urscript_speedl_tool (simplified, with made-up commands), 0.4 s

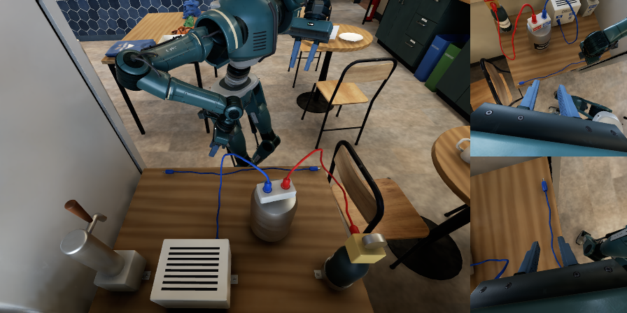R -109 589 571, -43 90 0, -1 0 100, 36. L 191 306 654, -25 88 -41, -85 0 52, 36. Base. Camera 1487, -3 74 67, 100 4 0

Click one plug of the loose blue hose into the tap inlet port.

right: speedl(in_tool([0.203, 0.020, 0.187, 0.00, 0.00, 0.00]), a=5)
right: rq_move(171)
left: speedl(in_tool([0.000, 0.000, 0.000, 0.00, 0.00, 0.00]), a=5)
left: rq_move(171)
set_base([0.000, 0.000, 0.000])
